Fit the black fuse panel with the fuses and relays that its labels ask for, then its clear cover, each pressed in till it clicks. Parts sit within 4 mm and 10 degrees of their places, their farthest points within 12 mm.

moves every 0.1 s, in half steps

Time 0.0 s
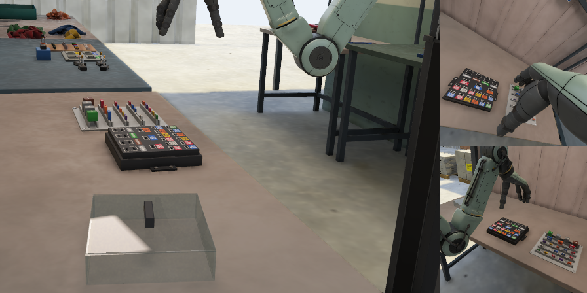C517 R485533600500600500401500489115t519487648i527625649m505626650r484626645e564546613

hold
Rm500498500
Ri497500500m500477498r500488501
Ri495500500m501448482r500451492
Ri493500499m502435455r502429465
Rm502452449r503438437
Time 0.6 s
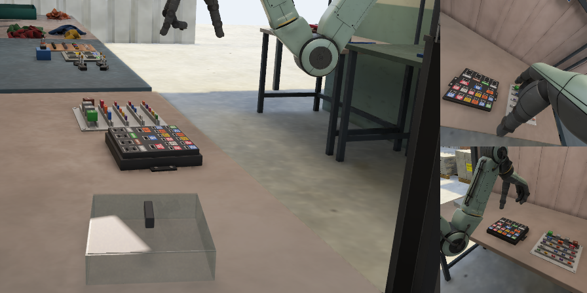C517 R485533600500600500401500489087t519487648i521623649m506564620r484564626e564546613

Rm502478463r503470443
hold
Rm501498492r500500491
Rm500500494r500500498
B504500498
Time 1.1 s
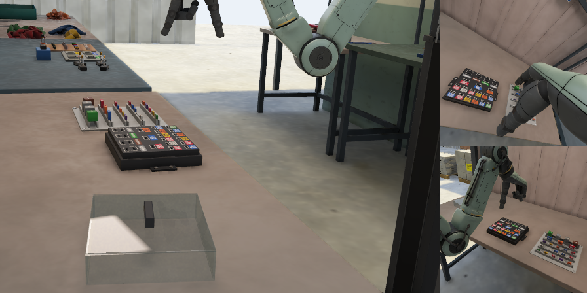C517 R485533601500600500401500489081t520487647i520621650m508553591r486548580e564546613

B515500492
B530500485
B541499479
B547499476
B547499477
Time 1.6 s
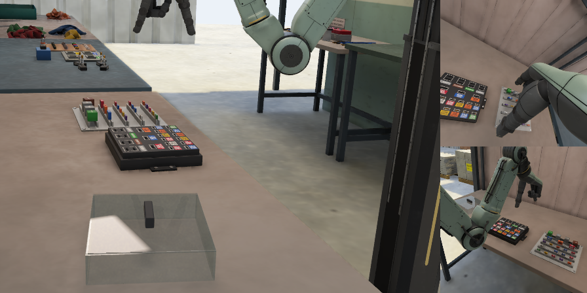C517 R464534609500600500400500496081t520487647i520621650m508553590r486548580e548546615

B541499480
B531499484
B517500492
hold
hold
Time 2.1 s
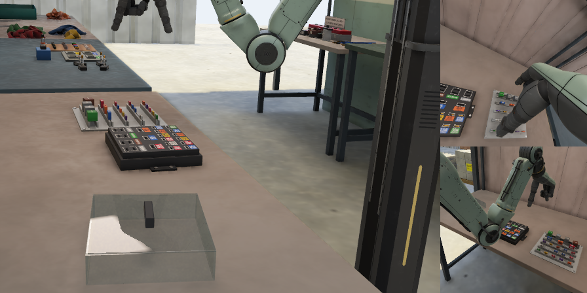C517 R453534615500600500400500500081t520487647i520621650m508553590r486548580e533546618

hold
hold
hold
R487506515500496500500t500502500i500499500
R479508530500488500500t500505501i500496500
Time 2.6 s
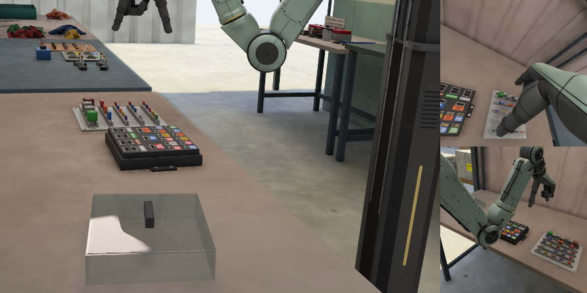C517 R452534617500600500400500497078t520488648i520618651m508553590r486548580e533546619

R465512553500480500500t500508501i500493500
R449518572500474500500t500510501i500494499
R440522583500472500500t500511500
R438524584500470500500t500511500i500500499
R444522579500472502500t499504500i499498500
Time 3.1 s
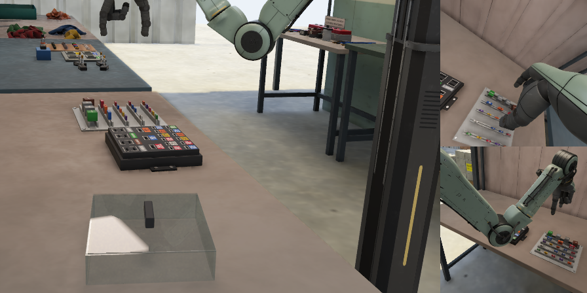C517 R437540637501600500404501472059t520504649i520610650m508553590r486548580e527540631

R453518568500476502500i499500500
R465512549500482502500t500506500i500492500m500500499r500500499
R477506532500490502500t500501500i500500499m500499500r501500500
R491504515500496502500t500502500i500498500r501500500
Rt500499500
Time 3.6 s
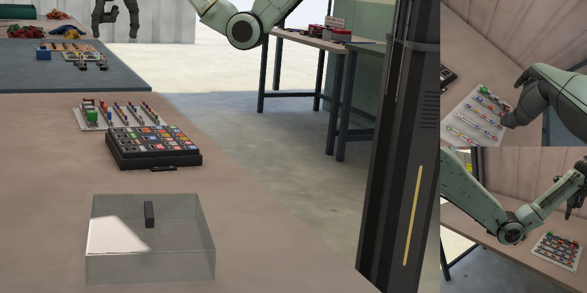C517 R431542647501600500408500461055t519506649i519607650m508552590r487548580e522535639

R500500498
Rr499500500
R498502498t500501500m500501500
R495514489t500504500i500496500
R492528479500502500500t500508500i500493500
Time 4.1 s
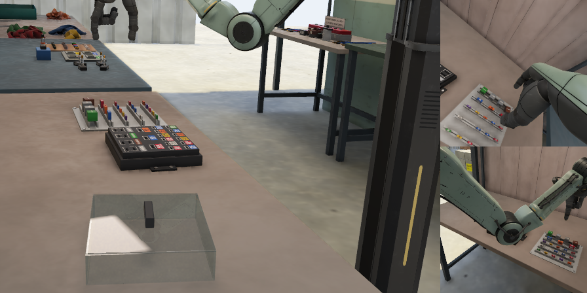C517 R430544645500600500408500461052t519508649i519604650m508553590r486548580e522536639

R483550462500506500500t500511500i500490500
R477568450500508502500t500511500i500489500
R473580441500508502500t500510500i500489500
R474584439500510502500t500509500i500494500
R475588443500510502500t500502500i500495500
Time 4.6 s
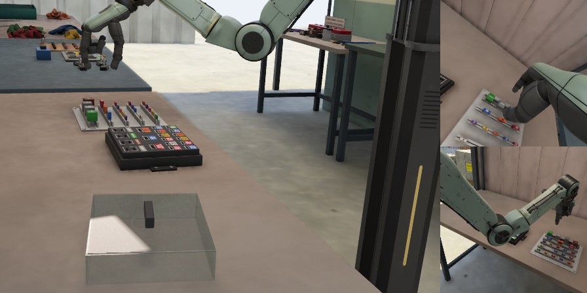C517 R423564631500600499405500468030t519523649i520591650m508553590r486548580e527541630

R477590448500508502500t500502500i500496500
R482584458500506504500i500496499
R487578469502504504500t501510498i501489498m500500497r500500498
R494558483t500502500i500499500m500499500r501500500
R499538494500502502500t500504500i500496500m500499500
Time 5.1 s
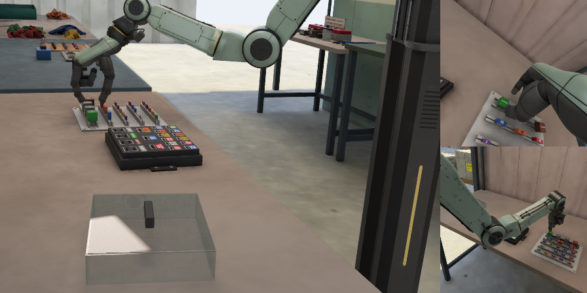C517 R419584622499600500404499472021t520528648i520584650m508552589r487548579e531544624

R500520500t499497501i499504501m500500502r500500501
R500506500
R500498500500500500500t500498500
hold
R500502500t500503500i500497500
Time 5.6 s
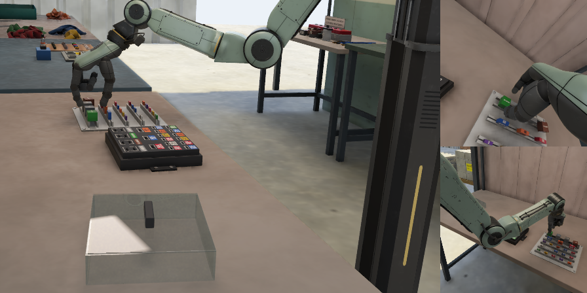C517 R419585622499600500404499472025t519526649i520586650m508552590r487548580e532544624

R500512498t500506500i500494500
R500524496500502500500
R500528496t500505500i501494500
R502524496t500504500i501494500
R500516498t500504500i501494500
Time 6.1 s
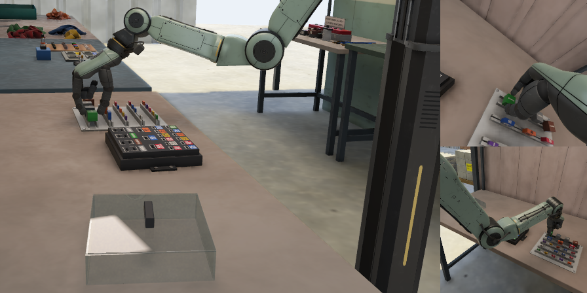C517 R420591621499600500404499473013t520533649i521578650m508552590r487548580e533545624

R500510500t500504500i500494500
Rt500501500i500498500
Rt501506498i501493498m500500498r500500499
Rt501512497i502488496m500499496r500500496
Rt501516496i502485495
Rt501515496m500500496r500500496
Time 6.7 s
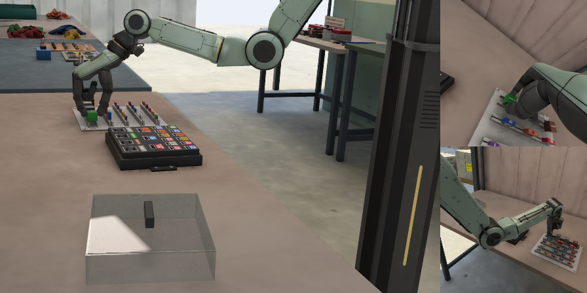C517 R419592621499600500404498473010t520535649i521575650m508552587r487548577e533545623

Rt501516496i502485496m500500496r500500497
R500498500m500500496r500500497
R500486500m500500496r500501497
R502468498m500500496r500501497
R507442487
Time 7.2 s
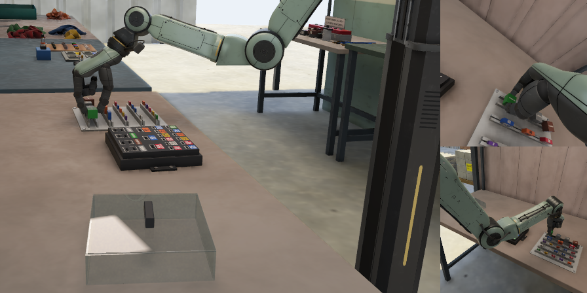C517 R420589621499600500404499473010t519535649i521575650m508552581r487549572e533545623

R515428471m500500496r500501497
R529442447
R543466424
R551486410i503485495m500501498r500501498
R551496408
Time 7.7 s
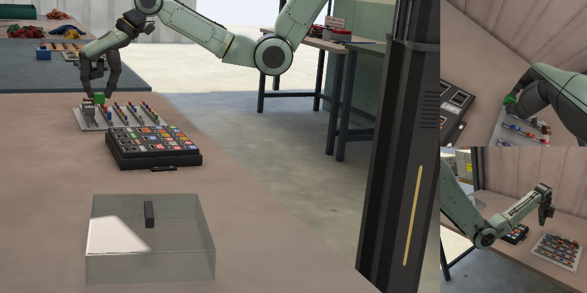C517 R429576605498600500404498473010t519535649i521575650m508553577r486550569e539548617

R551500410
R551500410
R553502411
R551506412
R544516422
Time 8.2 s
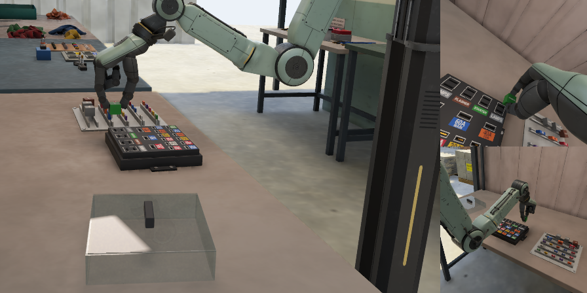C517 R443577580498600500404498474010t519535649i522575650m508553576r486551567e549552610

R534528439
R519532466
R507528487
R500514498500500500500
R500504500
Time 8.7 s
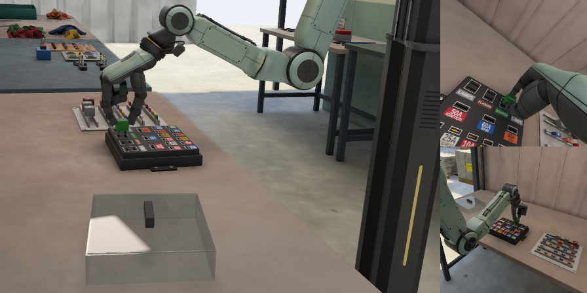C517 R448583572499600500404499473010t519535649i522575650m508553576r486551567e554554608

hold
hold
R500502502500502500500
R500504504500504500500
R502508502t503516496m500501500r500501500
R502510500500502500500
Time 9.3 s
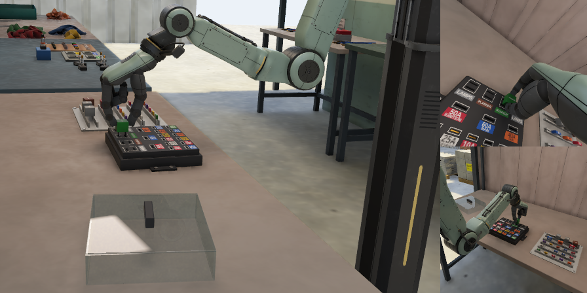C517 R448584572498600500403498475010t519535649i522575650m508553576r486551567e555554608

R500508500
R500508500
R502512500
R502516500
hold
